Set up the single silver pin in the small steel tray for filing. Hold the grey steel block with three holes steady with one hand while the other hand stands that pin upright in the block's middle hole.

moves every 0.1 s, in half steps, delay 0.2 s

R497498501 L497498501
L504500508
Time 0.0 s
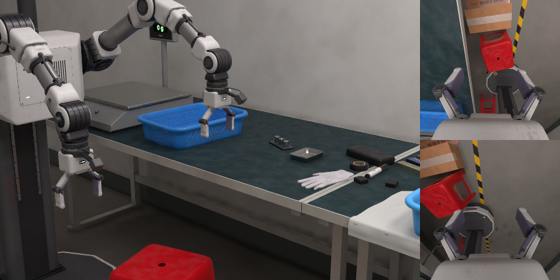C517 R421651606500600500429500429096e374551652 L509633694500600500429500429096e459541744

L514500520499500497500
L533504539495500496500
L554506558492500493500
L569508576492500491500
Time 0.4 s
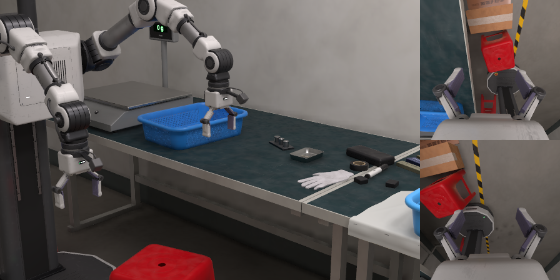C517 R421651606500600500429500429096e374551652 L511633696501600499429500429096e459541745

L576508583492500491500
L577508583491500490500
L577508583491498489500
L577508583491498489500
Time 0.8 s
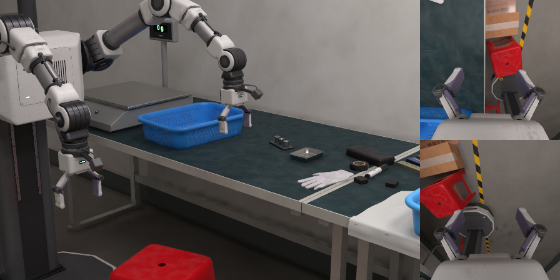C517 R421651606500600500429500429096e374551652 L527635713506599492429499429096e471540761

L577508583493500489500
L577508583493500489500
L579510586491500489500
L577508583491500489500
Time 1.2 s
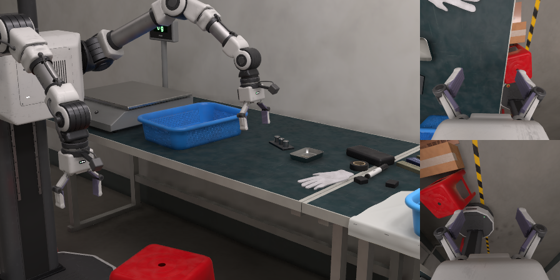C517 R421651606500600500429500429096e374551652 L541637728512598487429499429096e478542772

L577508583493498489500
L578506581493498489500
L577508583491498489500
L577508583491500489500
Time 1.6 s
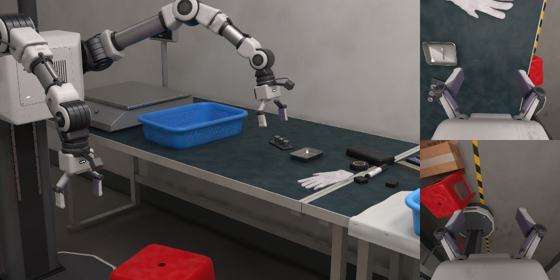C517 R421651606500600500429500429096e374551652 L558640745518596480430499429096e485548786

L576508583491500489500
L576506581493500489500
L573506577494498487500
L559504562493498489500
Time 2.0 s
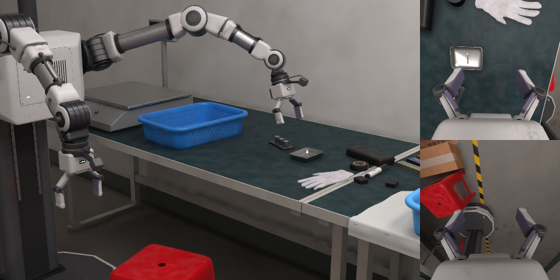C517 R421651606500600500429500429096e374551652 L576642764525593473430499429096e491562797

L540502543
L520498523497500495500
hold
hold
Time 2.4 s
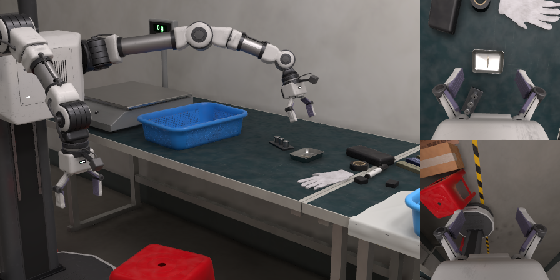C517 R421651606500600500429500429096e374551652 L586643773529591471430499429096e493572799

hold
hold
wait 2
L492494499
hold
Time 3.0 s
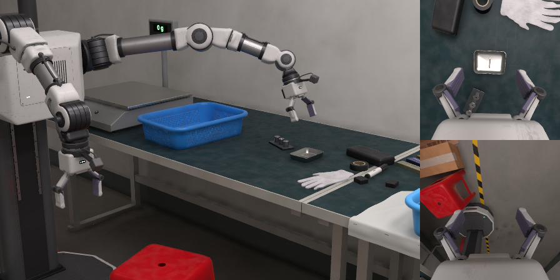C517 R421651606500600500429500429096e374551652 L586643774530591470430500429096e494573799

L491494501
L493496502
hold
hold
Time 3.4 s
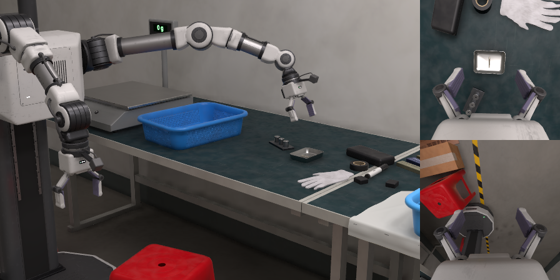C517 R421651606500600500429500429096e374551652 L586643774530591470430500429096e493572800

R497506501e504516499 L494504500e503520492
R497522501e504532499 L494520500e503536492
R497540501e504548499 L496538501e503552492
R498550499e505556497 L496546501e503558492
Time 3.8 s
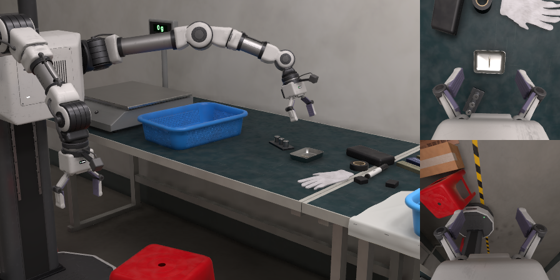C517 R421651606500600500429500429096e374552652 L586643774530591470430500429096e493572800

R498552499e505558497 L496550501e503560492
R497544501e503552497 L494542500e503556492
R496534501e502546501 L494532500e502550494
R496518501e500534500 L496514501e499536496
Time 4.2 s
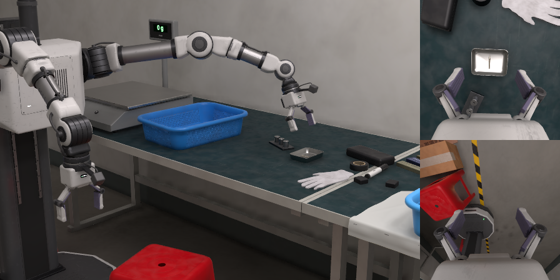C517 R421661606500600500429500429096e375561652 L586653774530591470430500429096e494581799

hold
hold
R497498501 L494498500
L494500500
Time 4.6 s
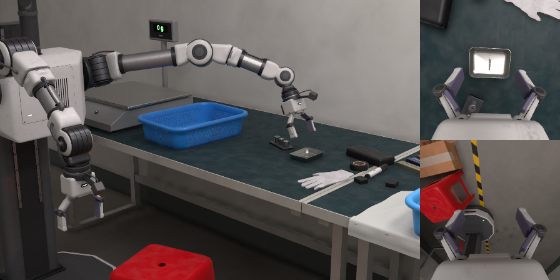C517 R421666606500600500429500429096e374566652 L586658774530591470430500429096e493587800

L494498500500500500460
L496502501500500500460
L496508501500500500460
L496524501500500500460
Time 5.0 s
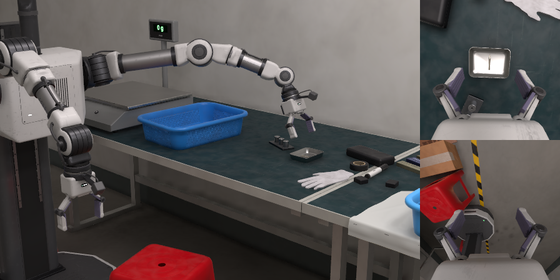C517 R421666606500600500429500429096e374566652 L586658773530591470430500429082e494587800

L496536501500502500463
L494546500
L494546500
L496538501
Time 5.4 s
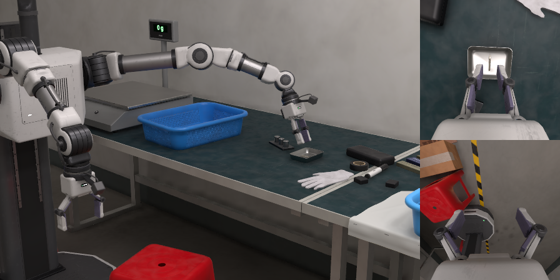C517 R421666606500600500429500429096e374566652 L586663774530591470430500429016e494591799

L495526503
L496510501
hold
L494496500
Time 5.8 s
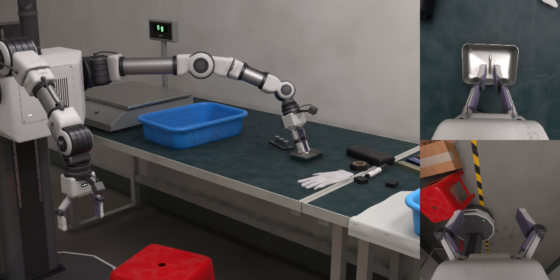C517 R421666606500600500429500429096e374566652 L586672774529591470429500429013e495598797

hold
hold
hold
hold
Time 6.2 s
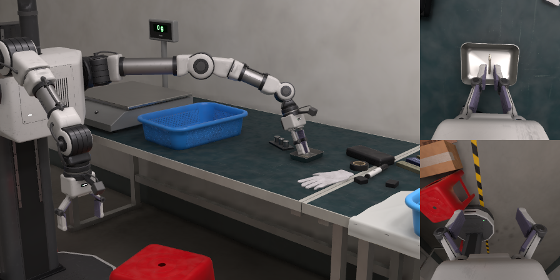C517 R421666606500600500429500429096e374566652 L586672773530591470429500429013e495598797

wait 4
L495500503501500498500
L495502503
L495504503
L494502500
L494502500
L494502500
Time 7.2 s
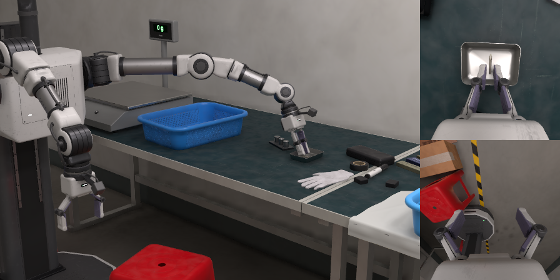C517 R421666606500600500429500429096e374566652 L586673774530591470429500429013e495598797

L494504500
L494504500
L496496501
hold
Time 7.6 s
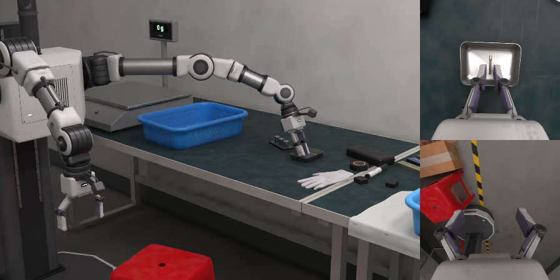C517 R421666606500600500429500429096e374566652 L586674774530590470429500429013e495599797

hold
hold
hold
L494498500
L494498500500500500486
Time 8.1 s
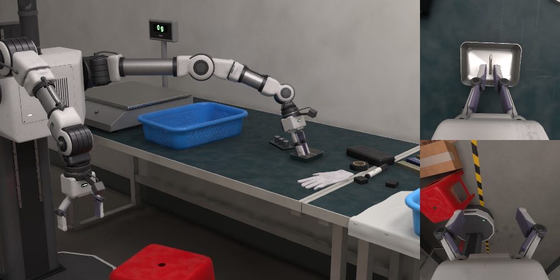C517 R421666606500600500429500429096e374566652 L586674774530591470429500429013e495599797

hold
hold
hold
hold
hold
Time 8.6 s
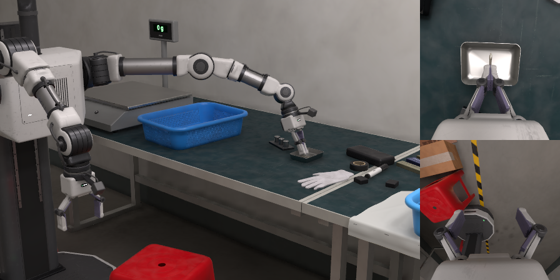C517 R421666606500600500429500429096e374566652 L586673774530591470429500429000e495599797

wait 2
L496498501
L496486501
L494466500
L494440500
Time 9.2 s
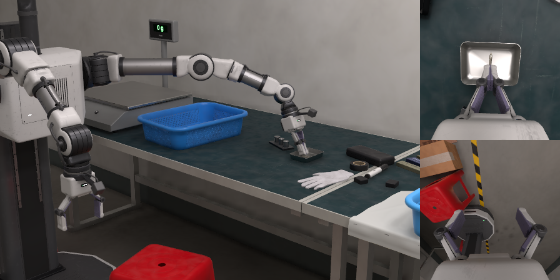C517 R421666606500600500429500429096e374566652 L586673774530591470429500429000e495598797

L494426500
L494440500
L494470500
hold
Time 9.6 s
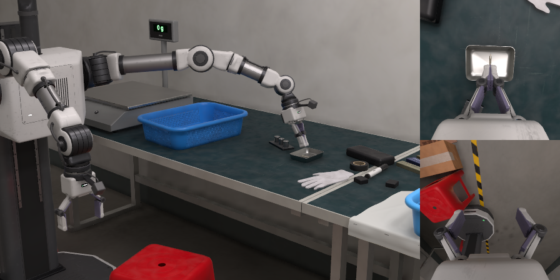C517 R421666606500600500429500429096e374566652 L586664774530591470429500429000e494591799

hold
hold
hold
L490504499502500501540
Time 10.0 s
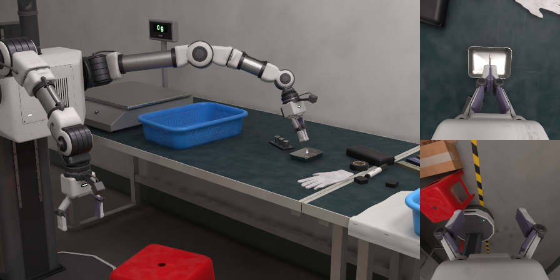C517 R421666606500600500429500429096e374566652 L586661774530591470429500429000e494589799

L487514500503500503540
L484528499506500506540
L479538499506500506535
L482540498504500506500
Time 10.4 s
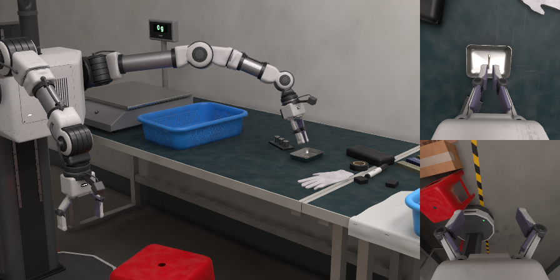C517 R421666606500600500429500429096e374566652 L585663774528592472429500429020e494589799

L487536500
L494526500502500501500
L494518500
L492506499
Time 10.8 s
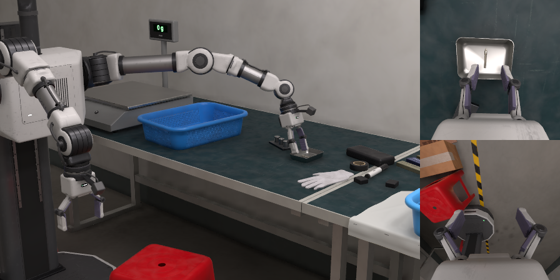C517 R421666606500600500429500429096e374566652 L583671773525593474429500429044e494594797

L489498501502500501500
L487496502503500503500
L480498502504500506500
L476498502506500506500
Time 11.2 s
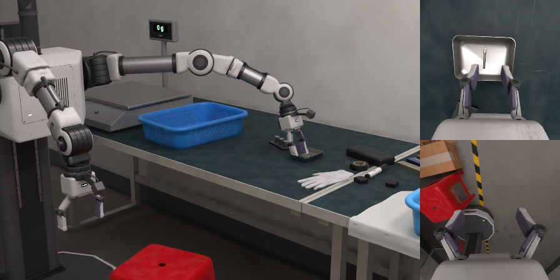C517 R421666606500600500429500429096e374566652 L582673773525594475429500429044e494595796

L472498501508500507500
L470498501509500510500
L468498500509500510500
L468498502509500510500
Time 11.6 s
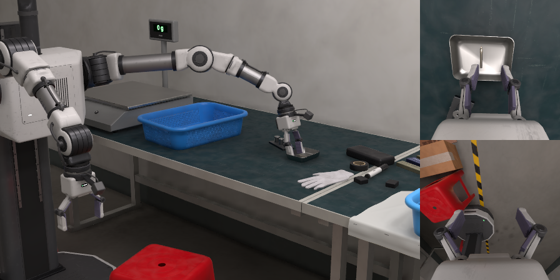C517 R421666606500600500429500429096e374566652 L578673773520596480429500429044e494592796

L465498503511500510500
L465498503511500512500
L466496501511500512500
L468498502511500510500
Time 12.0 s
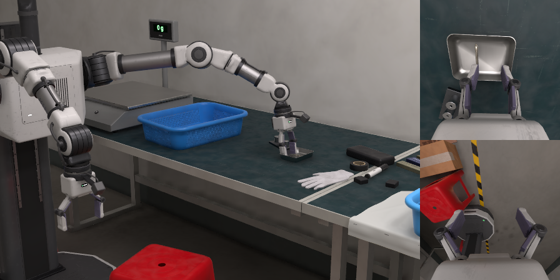C517 R421666606500600500429500429096e374566652 L572674774513598487429500429044e493588795

L468498502511500510500
L470498502509500510500
L472498501508500509500
L476498502508500507500
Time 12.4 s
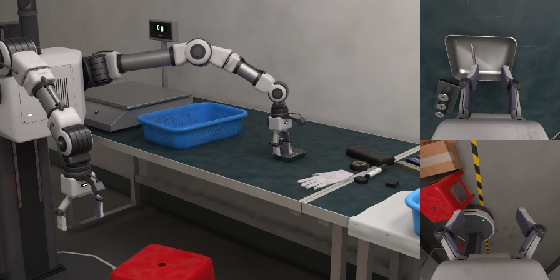C517 R421666606500600500429500429096e374566652 L566674774506600494429500429044e493586794

L478498501506500506500
L483498501504500506500
L489498501
L495496503
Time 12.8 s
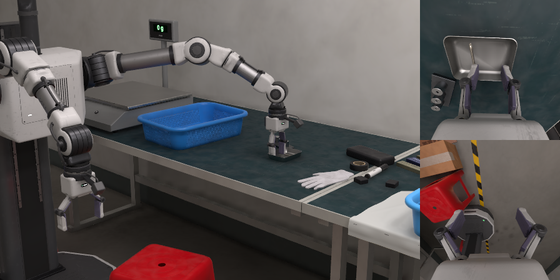C517 R421666606500600500429500429096e374566652 L562674774501600499429500429044e493584793

L501494504500502500500
L509492505
L515490507500504500476
L513492506
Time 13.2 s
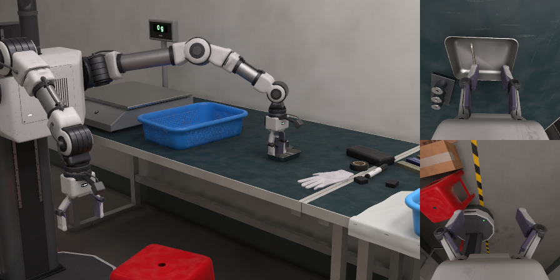C517 R421666606500600500429500429096e374566652 L563673775500600500429500430044e493586792

L507494504501504498500
hold
hold
L496496501500500500500
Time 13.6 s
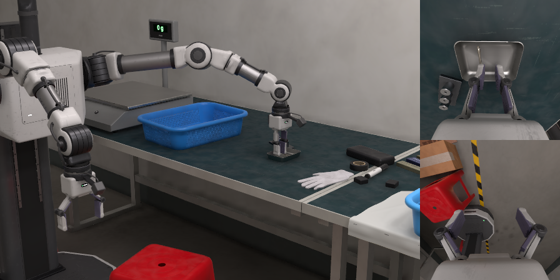C517 R421666606500600500429500429096e374566652 L566673776500600500427500432020e493588792

hold
hold
hold
hold
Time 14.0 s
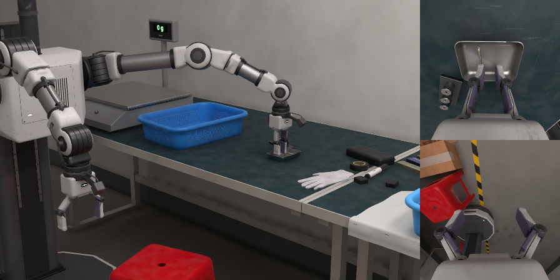C517 R421666606500600500429500429096e374566652 L566672776500600500427500432020e493588791

L496498501500500500494
L499498502500496500500
L503496503500492500500
L504496506500488500500
L504496506500488500500
L504498506501490498500
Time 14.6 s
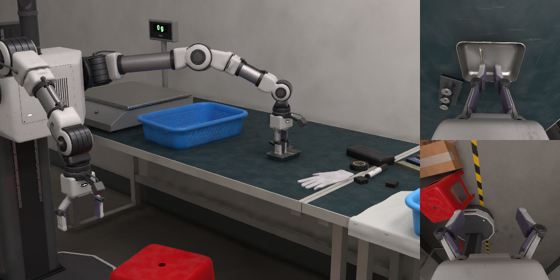C517 R421666606500600500429500429096e374566652 L566673776500600500429500430014e493590791

L504498506501490498500
L505498504500490500500
L503500505500492500500
L501502504
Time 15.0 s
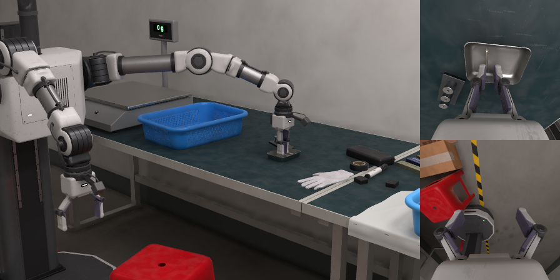C517 R421666606500600500429500429096e374566652 L568673777500600500434500424014e494593791

L497504503
L496504501
L494504500
L493502502
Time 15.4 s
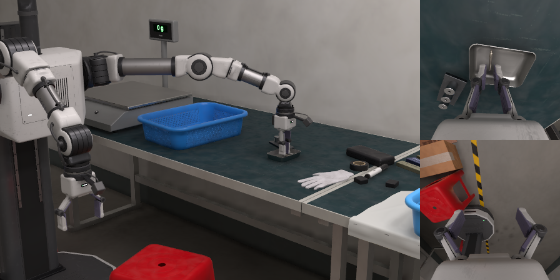C517 R421666606500600500429500429096e374566652 L570674778500600500437500422014e494598790

L493502502500498500500
L495504503
L494496500500500500500
hold
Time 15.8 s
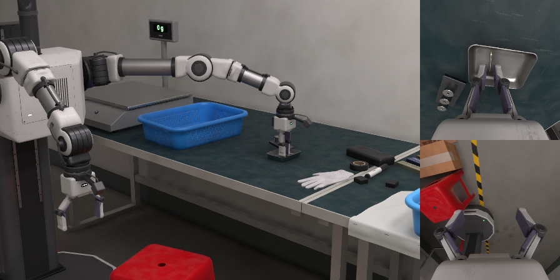C517 R421666606500600500429500429096e374566652 L570675778500600500437500422014e494599790

hold
hold
hold
hold
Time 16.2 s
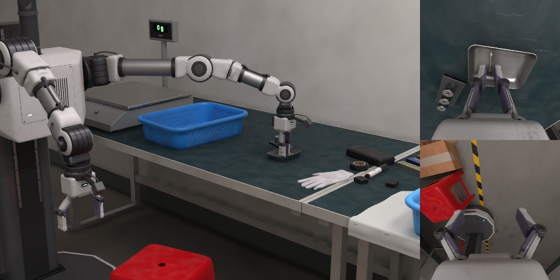C517 R421666606500600500429500429096e374566652 L570675778500600500437500422014e494599790

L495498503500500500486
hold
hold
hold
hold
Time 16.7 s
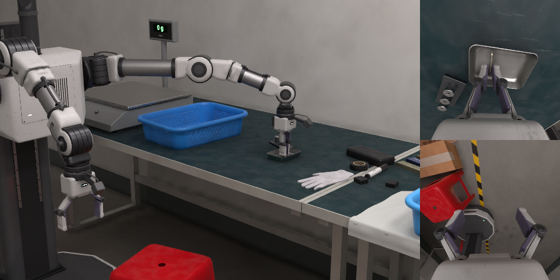C517 R421666606500600500429500429096e374566652 L570675778500600500437500422004e494600790

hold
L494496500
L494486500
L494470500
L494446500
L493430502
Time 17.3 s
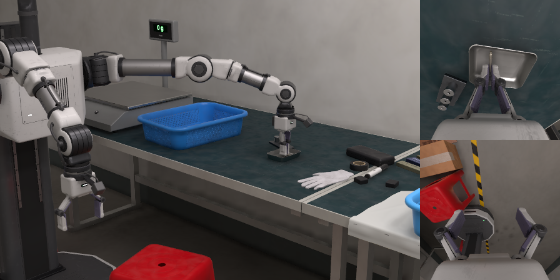C517 R421666606500600500429500429096e374566652 L570672778500600500437500422003e494597790

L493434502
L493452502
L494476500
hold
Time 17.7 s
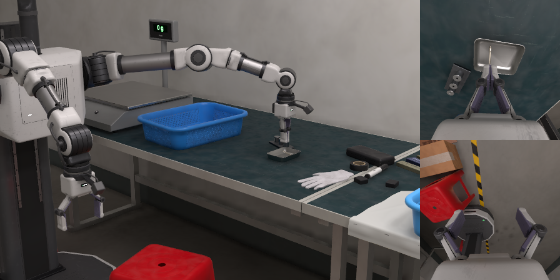C517 R421666606500600500429500429096e374566652 L570661778500600500437500422000e493590791

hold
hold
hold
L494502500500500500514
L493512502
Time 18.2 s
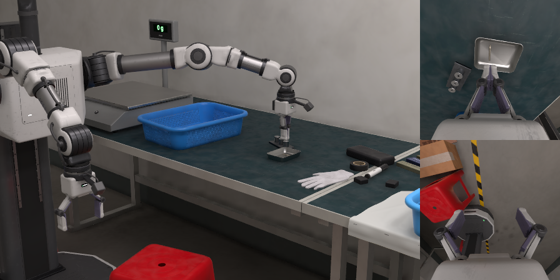C517 R421666606500600500429500429096e374566652 L570660778500600500437500422000e493589791

L493526502
L495536503501502498500
L495542503
L492542504
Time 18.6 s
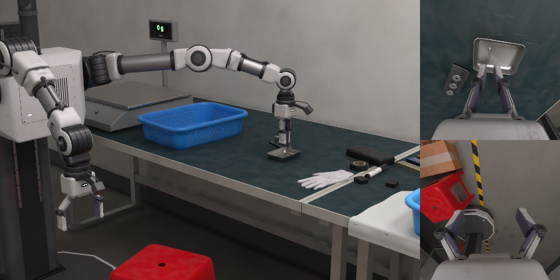C517 R421666606500600500429500429096e374566652 L569664778499600500437500422014e493591791

L493532502
L493520502
hold
hold
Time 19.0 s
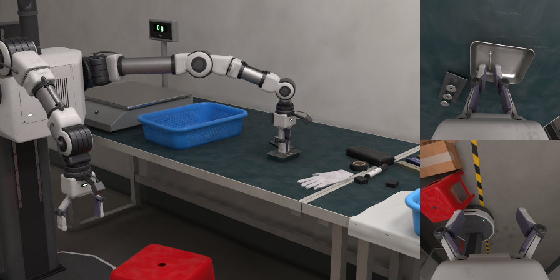C517 R421666606500600500429500429096e374566652 L569672778500600500437500423014e494596791

hold
L495498503
L495502503498502499500
L495506503
L496504501
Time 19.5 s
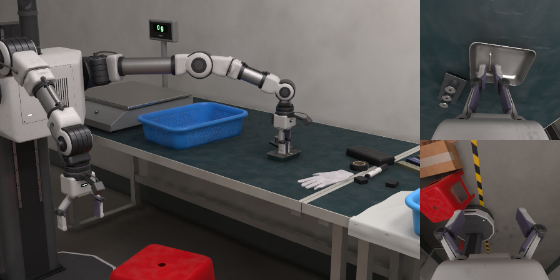C517 R421666606500600500429500429096e374566652 L569673778500600500437500423014e494596791

L494502500
L494502500
L494504500
L494496500
